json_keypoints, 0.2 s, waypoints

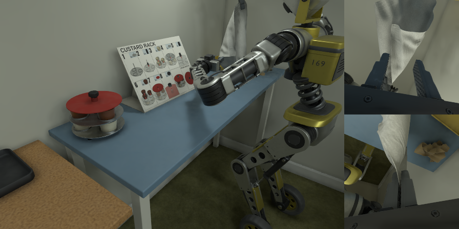R 409 -84 407, -16 -26 -95, 81 -59 3, 2. L 388 115 172, 21 -97 10, 98 21 0, 40. Base. Camera -343 1077 463, 66 -59 -46, -66 -75 0
{"right": {"points": [427.7, -53.0, 521.4, 400.2, -77.5, 406.7, 417.7, -90.4, 407.3]}, "left": {"points": [362.5, 231.2, 159.6, 417.0, 120.9, 172.2, 358.3, 108.3, 172.1]}, "base": [0.0, 0.0, 0.000]}

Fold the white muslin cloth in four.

{"right": {"points": [426.8, -55.2, 522.0, 398.9, -76.4, 406.8, 414.0, -89.8, 407.4]}, "left": {"points": [362.5, 230.9, 159.3, 417.1, 120.5, 171.9, 358.3, 107.9, 171.9]}, "base": [-0.2, 0.0, 0.000]}
